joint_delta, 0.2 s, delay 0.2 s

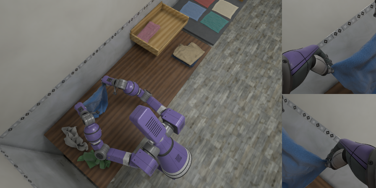R joints 106 14 -27 86 24 -87 20, 704 -98 320, 42 7 -90, 89 14 43, 0, tips 15 39 125, 20 55 127, 4 52 126, -12 47 122. L joints 107 26 -30 86 37 -81 18, 708 162 318, 42 -8 -91, -89 17 -42, 0, tips 17 -37 125, 24 -53 126, 5 -53 126, -13 -47 121. Torso joints 330. Base. Camera 83 254 1583, 23 -34 -91, -80 -60 2

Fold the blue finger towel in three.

R480488510482490506487500t504534483i500478490m501490495r500500500 L478484515482487500482499t502465483i496518492m499510495r500500500 T540 B500500500
